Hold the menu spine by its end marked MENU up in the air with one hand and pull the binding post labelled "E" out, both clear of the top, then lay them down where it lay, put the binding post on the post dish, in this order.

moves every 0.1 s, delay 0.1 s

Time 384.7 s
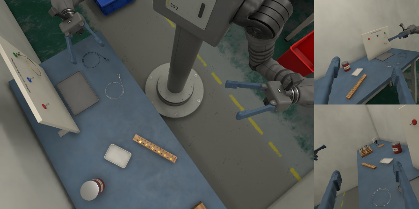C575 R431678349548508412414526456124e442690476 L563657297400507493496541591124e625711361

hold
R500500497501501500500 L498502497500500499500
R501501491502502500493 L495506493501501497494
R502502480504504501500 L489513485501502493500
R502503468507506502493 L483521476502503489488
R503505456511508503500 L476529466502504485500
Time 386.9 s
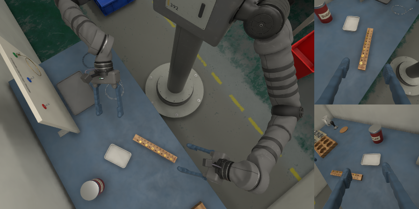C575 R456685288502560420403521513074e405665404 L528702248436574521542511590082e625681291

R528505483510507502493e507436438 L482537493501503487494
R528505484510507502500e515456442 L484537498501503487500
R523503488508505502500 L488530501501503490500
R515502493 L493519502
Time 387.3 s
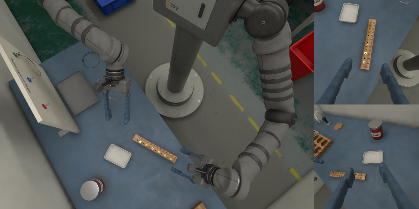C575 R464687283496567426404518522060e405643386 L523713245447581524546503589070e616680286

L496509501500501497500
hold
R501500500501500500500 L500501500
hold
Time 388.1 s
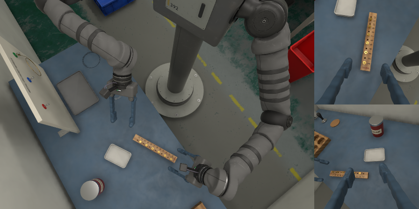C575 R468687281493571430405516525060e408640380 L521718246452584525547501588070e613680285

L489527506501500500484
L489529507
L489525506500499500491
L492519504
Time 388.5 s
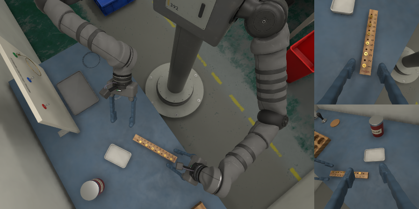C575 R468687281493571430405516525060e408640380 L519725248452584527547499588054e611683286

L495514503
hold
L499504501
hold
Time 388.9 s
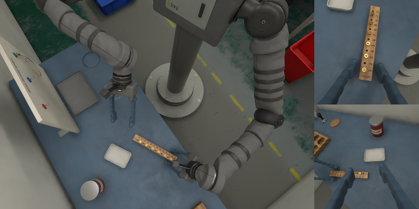C575 R468687281493571430405516525060e408640380 L516730249452584526547499588045e610685287

L499502500500500500460
L499502500500501500460
L499501500500501500460
hold
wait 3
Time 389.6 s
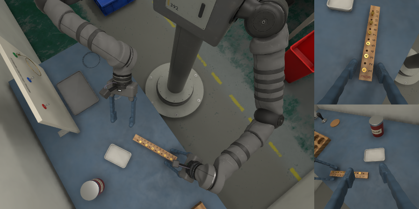C575 R468687281493571430405516525060e408640380 L516730249452584526547500588045e610685287

L500502501500500500490
L500501500500500500471
hold
hold
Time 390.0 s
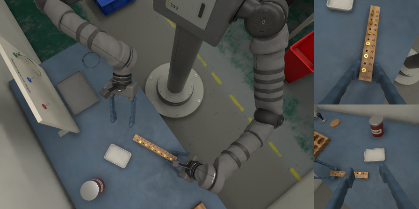C575 R468687281493571430405516525060e408640380 L516730249452584526547500588028e609685287

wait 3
R502500498500501500500 L501496500
R505501497501501500490 L501491500e500500500
R510501496502502501500 L500484500497500502500
R515502494504503501480 L499478499493500504500
R522503492506505502500e520482466 L499475498488500507500
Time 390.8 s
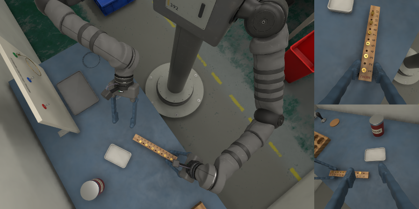C575 R469687280492572431405515527046e409640378 L516727249451584525547501588028e610685287

R527504490508506502489e528472458 L499473498484500509500
R533506487509507502500e536462451 L499472498482500511500
R536507485510508503490e545458448 L499471498481500511500
R537511482511509503500e552458449 L499471497480500511500
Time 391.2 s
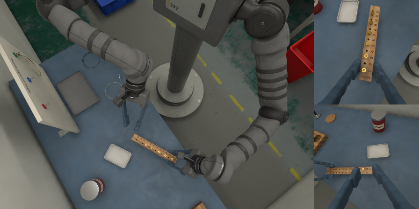C575 R478689277486577437406511534024e416633366 L516719248444582510546520586028e615686290

R535513481511509503500e555468452 L499472497480500511500
R529517480510509503500e551483460 L499474498482500511500
R522519480509508502500e545497468 L499477498485500510500
R515520482507505502500 L499481499489500507500
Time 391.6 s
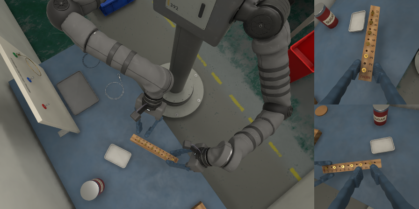C575 R488693271478583448410503544019e432623351 L516711247435576494542543580028e622688296

R509518484504503501500 L499486499492500505500
R505514488 L500492500495500503500
R503510492e509502495
R501506495500500500500 L500499500
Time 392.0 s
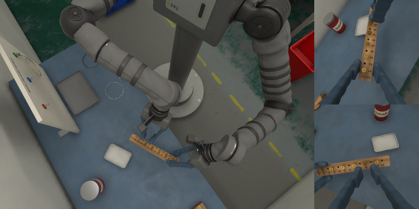C575 R491698266475585453412500547019e442624345 L515706247431572487540552575028e624690300

hold
hold
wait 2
R499504498
R497509495500500499500
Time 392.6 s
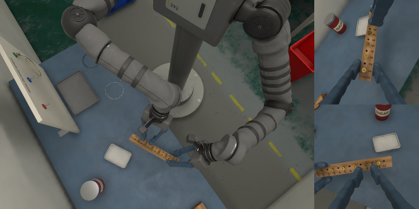C575 R491700265475585453412500547019e443624344 L515706247431571486540553575028e624690300

R496513493
R496514492
R496511493
R497509495
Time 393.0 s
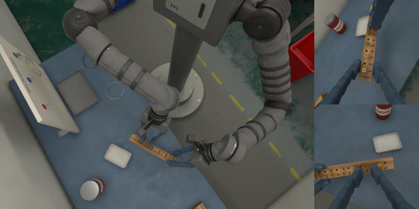C575 R490703263476585453412500547019e443627344 L515706247431571486540553575028e624690300

hold
hold
hold
R500500500500500500481
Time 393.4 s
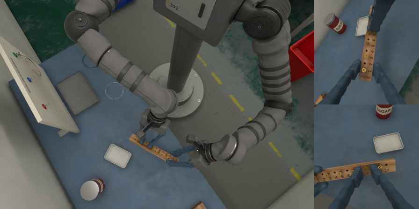C575 R490705262476585453412501547019e443628344 L515706247431571487540553575028e624690300

hold
R500500500
hold
hold
hold
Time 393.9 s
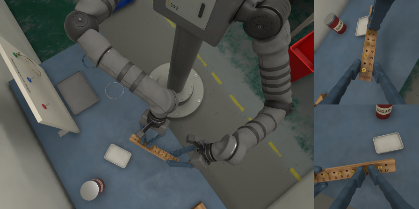C575 R490705262476585453412501547008e443628344 L516706247431571487540553575028e624690300

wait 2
R500500499 L500500501503500499500
R499499498499500501500 L500500501506500497500
R499497497497500502500 L501500501510500495500
R499496497495500502500e502491499 L501500502513500493500
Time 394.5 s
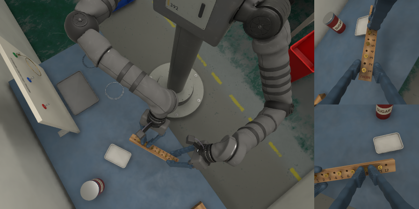C575 R490705262475585453412500547008e443629344 L516706247432573489540550577028e624690299

R499495497494500503500e503487499 L501500503516501491500
R499495498494500503500e504485498 L501500503518501490500
R500496498494500503500e504486498 L502500503518501490500
R500496499494500503500e505487498 L502499503518501490500
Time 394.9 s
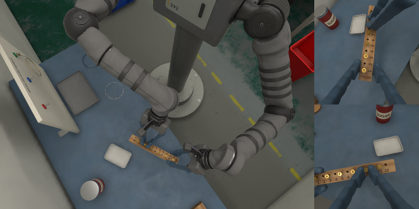C575 R489704261473581449412501547008e444626344 L516706247438579501544533584028e621685293

R500497499494500503500e505487498 L502499503517501490500
R499497499495500503500e506487498 L502499503516501491500
R499497498495500503500e506488498 L501499503515500491500
R499498498496500502500e507488498 L501499503514501492500
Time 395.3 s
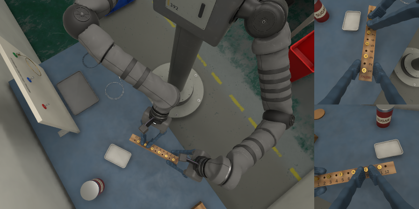C575 R489703261471577444412501547008e446621343 L516706248447583516546512588028e615679285

R499499498496500502500e507489498 L501498502513501493500
R499499499e506489498 L501498501511501495500
R500498500
R500495501501500500500 L500499500503499498500
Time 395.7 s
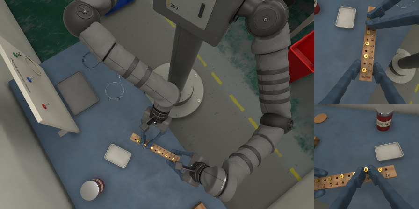C575 R489702260469574441412501547008e448618343 L517706249453584528547497588028e610675281

R500492501503500499500
R500488501504500498500
R500489500 L500500500
R500493500
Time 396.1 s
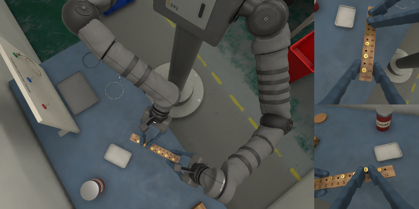C575 R489700261470576443412500547008e448615343 L517706249454584529546495589028e609675280

hold
hold
hold
R499504496501500500500 L500505500500501501500
R498510492 L500512500
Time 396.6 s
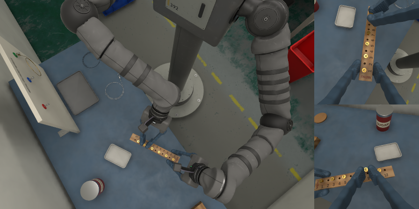C575 R489698261470577443412501547008e447614343 L517706249454584529546495589028e609675280

R496521484502500499500 L500526500499502502500
R495532478502500498500 L500537499499502503500e500518512
R494545476503500498500 L500546499498502504500
R494554478504500498500 L499547499498502504500
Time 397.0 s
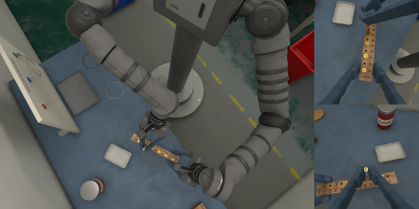C575 R488705256471579445412500547008e449619342 L517714249453583529548496588028e610677281

R496555484 L499542500
R497551490503500499500 L500534501498501502500
R499541496 L500524501
R500532499 L500517501499500500527
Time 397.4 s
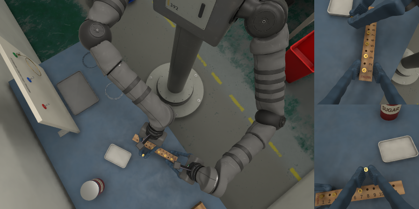C575 R486722251472581449412500547008e453632340 L516727249451582529550499587028e609683286

R500522500
R500515500 L500505500
R500509500
R500504500500500500516
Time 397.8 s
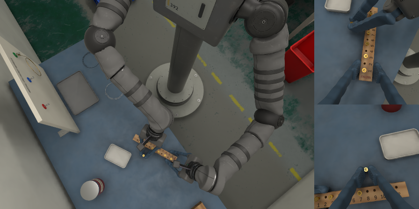C575 R486729251472581449412500547008e455639340 L516730249451583528550500587034e609684287

hold
hold
L500501500
hold
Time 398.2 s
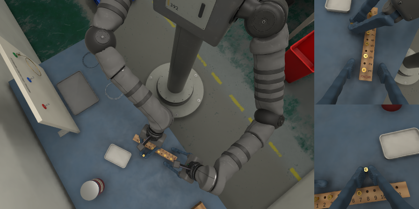C575 R486729251472581449412500547009e455639340 L516730249451583528549500587055e610684287

hold
hold
hold
hold
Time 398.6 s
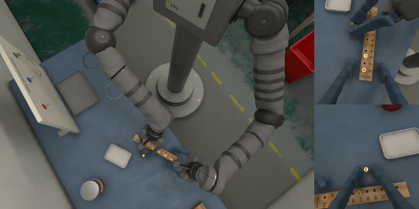C575 R486729251472581449412499547024e455639340 L516730249451583528550500587055e610684287

L502495498
L505488497500500500508
R500500500500500499500 L511474494e507489494
L518461493500500500517e513484492
R500500500501500499500 L527450495e522478493
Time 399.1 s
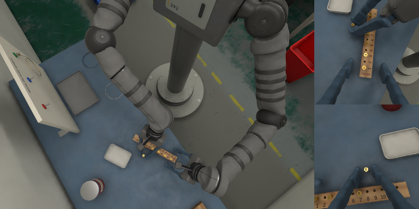C575 R486729250472582449412500547024e455639340 L518725248451583528549500587072e611683286

L535445499501501500509e531474494
L540447506e537474499
R500500500500500500476 L540454510501501500508
L534466511
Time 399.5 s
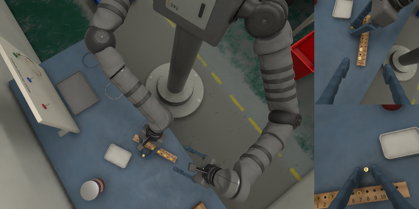C575 R486729250473582450412500547024e455639340 L529709248451583528550500587087e619676284

L525477509
L514487506
L507494503
hold
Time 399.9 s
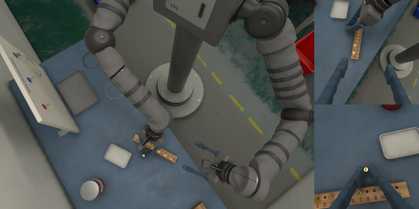C575 R486729250473582450412500547008e454639340 L537702250451583528550500587089e628671286

L501499500
hold
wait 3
R500495500
R499488500
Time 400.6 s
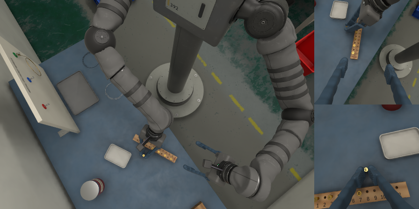C575 R486729250473582450412500547008e455639340 L537701251451582529550499587089e628670286

R493478500500498500500
R483471500500497500500
R465473499500496500500
R450481500501495500500
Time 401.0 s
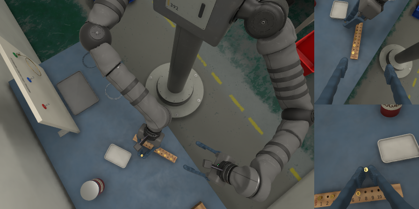C575 R484723251474582449411500546008e452636340 L537701251451582529550499587089e628670286

R439492500501494500500
R437499500500494500500e459497524
R445508500500494499500e467503521
R456515500499495500500
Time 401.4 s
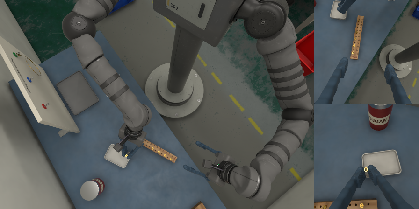C575 R466720250477582448408500540008e440632346 L537701251451582529550499587089e628670286

R472520500
R484521500
R494518500500499500500
R498514501
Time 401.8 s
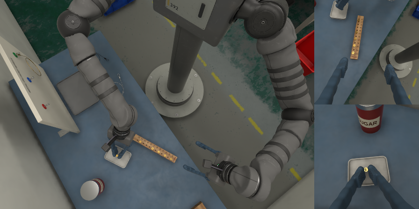C575 R457726250479582447407500537008e434635350 L537701251451582529550499587089e628670286

hold
hold
hold
hold
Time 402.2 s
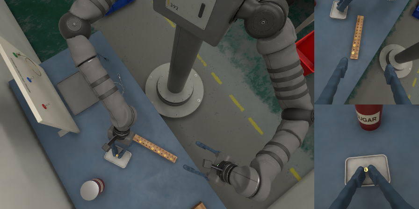C575 R457728250479582447407500537008e434638350 L537701251451582529550499587089e628670286

R500500500500500500513
hold
hold
hold
hold
